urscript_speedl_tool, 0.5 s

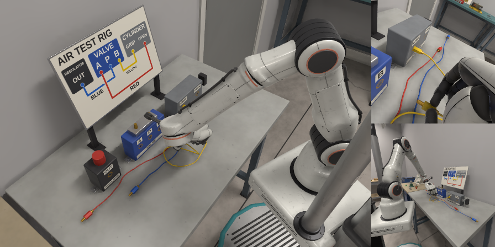R -6 900 726, -17 98 13, 59 0 81, 0, tips 26 51 154, 26 78 157, 10 64 90, -14 61 80, -31 59 73. Base. Camera 957, 0 74 68, 100 0 0

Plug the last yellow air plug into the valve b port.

speedl(in_tool([0.118, 0.002, 0.032, 0.01, 0.00, -0.12]), a=5)
rq_move(254)
set_thumb([-0.002, 0.001, 0.000])
set_index([0.000, 0.000, 0.000])
set_middle([0.000, 0.001, -0.003])
set_ring([0.000, 0.000, 0.000])
set_little([-0.001, 0.002, -0.002])
set_base([0.000, 0.000, 0.000])
